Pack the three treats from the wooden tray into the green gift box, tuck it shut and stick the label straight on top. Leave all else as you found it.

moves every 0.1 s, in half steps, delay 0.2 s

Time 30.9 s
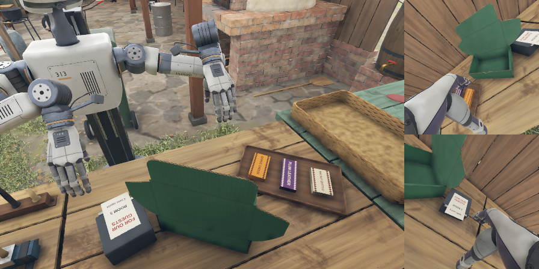C542 R416615342500600500536500407096t515488623i521606624m504606625r487607622l472604602e329591343 L505597391500600500464500593096t515512623i521394624m504394625r487393622l472396602e509602476

hold
R500496500 L500496500
R500488500e500488500 L500488500e500488500
R500476500e500476500 L500478500e500476502
R500466500e500466500 L500466500e500466500
R500458500e500460500 L500456500e501462496
R500452500e502456500 L500452500e501460494
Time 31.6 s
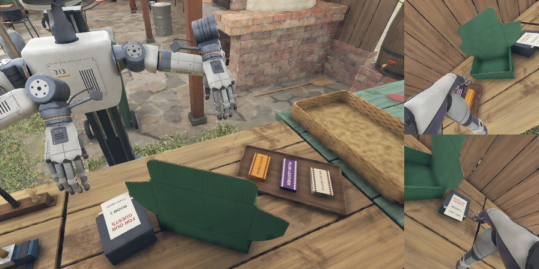C542 R416612342500600500536500407096t515488623i521606624m504606625r487607622l472604602e329588343 L505593391500600500464500593096t515512623i521394624m504394625r487393622l472396602e509600475

R500454500e502458500 L500456500e501460496
R500464500e500464500 L500464500e500464500
R500468500e500466500 L500466500e500466500
R500466500e500466500 L500464500e500466500
R500464500e500464500 L500464500e500464500
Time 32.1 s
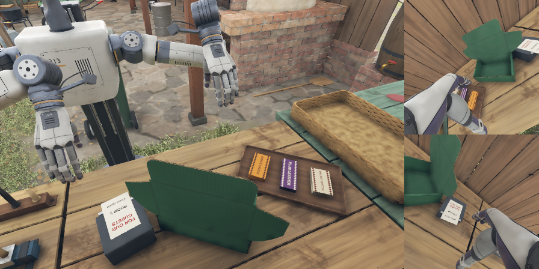C542 R416600342500600500536500407096t515488623i521606624m504606625r487607622l472604602e330578343 L505582391500600500464500593096t515512623i521394624m504394625r487393622l472396602e510589474

R500464500e500464500 L500464500e500464500
R500468500e500466500 L500468500e498464502
R500460500e500460500 L500460500e500460500
R500460500e500460500 L500460500e500460500
R500462500e500462500 L500462500e500462500
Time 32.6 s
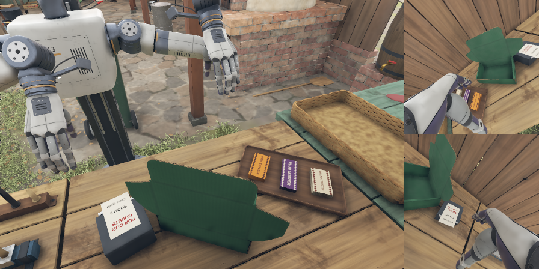C542 R416591342500600500536500407096t515488623i521606624m504606625r487607622l472604602e330568343 L505572391500600500464500593096t515512623i521394624m504394625r487393622l472396602e509580474

R500462500e500462500 L500462500e500462500
R500462500e500462500 L500464500e500462502
R500466500e500464500 L500466500e500464502
R500468500e500466500 L500466500e500466500
R500466500e500466500 L500466500e500466500
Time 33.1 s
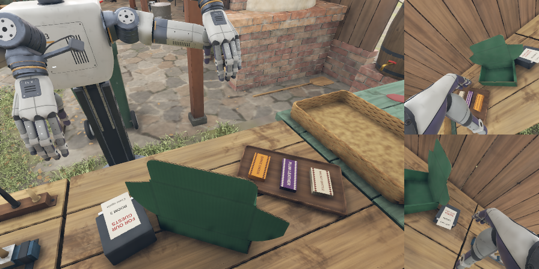C542 R416580342500600500536500407096t515488623i521606624m504606625r487607622l472604602e330558343 L505562391500600500464500593096t515512623i521394624m504394625r487393622l472396602e510569474

R500468500e500468500 L500468500e500468500
R500468500e500470500 L500468500e500468500
R500468500e500468500 L500468500e500468500
R500470500e498468500 L500470500e498468502
R500478500e498472500 L500478500e498468509
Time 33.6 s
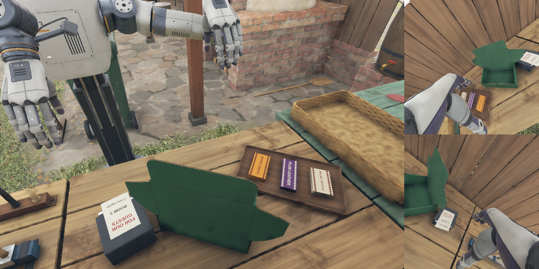C542 R416571341500600500536500407096t515488623i521606624m504606625r487607622l472604602e330549343 L505553391500600500464500593096t515512623i521394624m504394625r487393622l472396602e510560474

R500490500 L500490500e498480511
L500498500
hold
hold
hold
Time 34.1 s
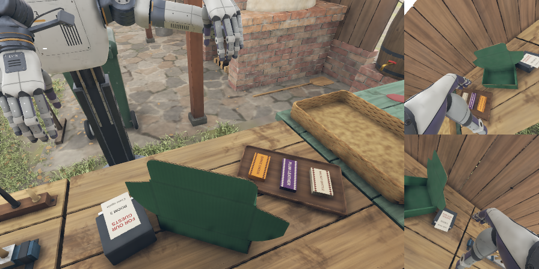C542 R416568342500600500536500407096t515488623i521606624m504606625r487607622l472604602e329543343 L505549391500600500464500593096t515512623i521394624m504394625r487393622l472396602e509554476

hold
B500503498
B500510495
B500519491
B500528487
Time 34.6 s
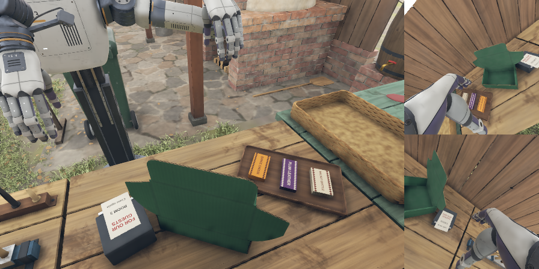C542 R416568342500600500535500406096t515488623i521606624m504606625r487607622l472604602e329543343 L505549391500600500464500593096t515512623i521394624m504394625r487393622l472396602e510555476

B500536484
B499544480
B498550477
B497556474
B496560472
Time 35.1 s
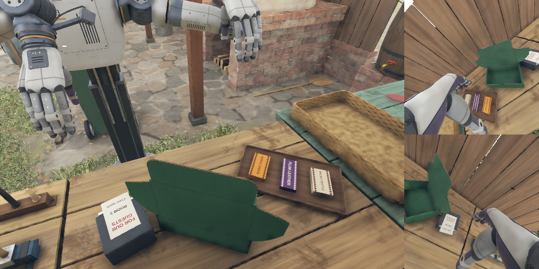C542 R426568345500600500530500405096t515488623i521606624m504606625r487607622l472604602e338543351 L518549390500600500470500595096t515512623i521394624m504394625r487393622l472396602e525555474

B494564469
B492566468
B491568468
B489569468
B487568468
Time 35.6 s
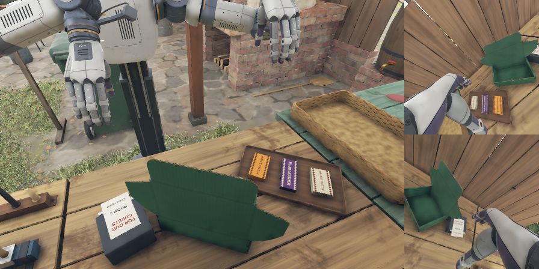C542 R444568354500600500519500402096t515488623i521606624m504606625r487607622l472604602e357543369 L541549388500600500481500598096t515512623i521394624m504394625r487393622l472396602e556555470

B486567468
B485563469
B484558471
B484554474
B485548477
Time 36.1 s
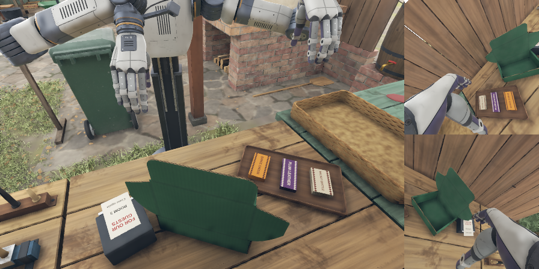C542 R463568365500600500507500400096t515488623i521606624m504606625r487607622l472604602e378543390 L563550387500600500493500600096t515512623i521394624m504394625r487393622l472396602e588555466

B486542479
B488534482
R496500499 B490527486
B493519490
B496511494
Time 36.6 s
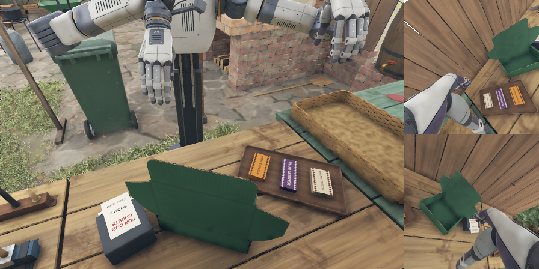C542 R475568374500600500499500400096t515488623i521606624m504606625r487607622l472604602e394543406 L577550387500600500501500600096t515512623i521394624m504394625r487393622l472396602e610555464

hold
hold
B500500500
R500502500
R507506505503500495500
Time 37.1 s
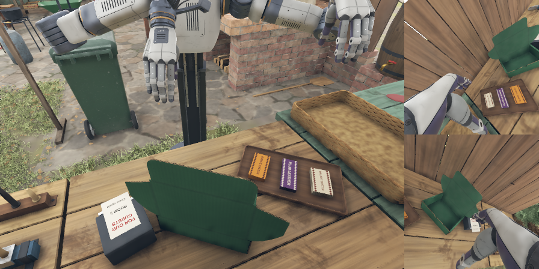C542 R476568375500600500497500400096t515488623i521606624m504606625r487607622l472604602e397543410 L578549387500600500502500600096t515512623i521394624m504394625r487393622l472396602e614555463

R517512511508500490500e496500501
R522520518515502483500e490498502
R528526525519504475500e493506504
R534530534526508470500e489510504 Le500498502
R542532544533510462500e483506506
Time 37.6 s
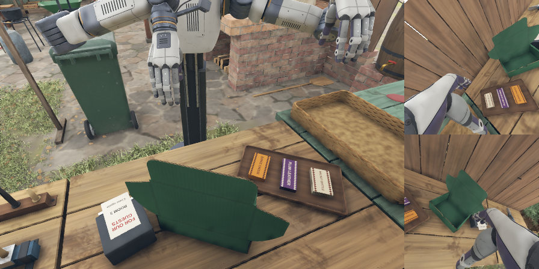C542 R481571378510599507497508400096t515488623i521606624m504606625r487607622l472604602e397544410 L579549387500600500503500600096t515512623i521394624m504394625r487393622l472396602e614555463

R551532554542514456500e481508506
R554524560551520454500e485514507
R553518564559528452500e481512508
R553506566569536450500e477510509
R553494566581542448500e476516511
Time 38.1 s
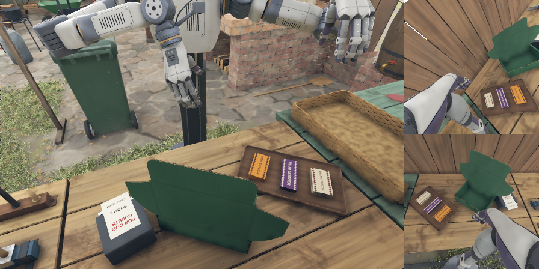C542 R495578393548580537493546411096t515488623i521606624m504606625r487607622l472604602e393546411 L579549387500600500503500600096t515512623i521394624m504394625r487393622l472396602e614555463

R549480557589550450500e472518514
R544470544599556454500e474516514
R536462525608560458500e476514513
R527460502615564463500e471518517
R518464478621568465500e473516516
